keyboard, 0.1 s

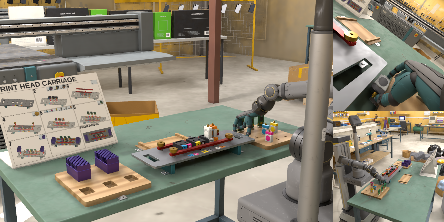R 290 539 1618, -19 97 -16, -65 0 76, 29, tips 13 11 105, 13 66 105, 5 38 53. Base. Camera 1390, 0 26 97, 100 1 0

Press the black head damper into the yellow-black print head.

> d1 r6 x15
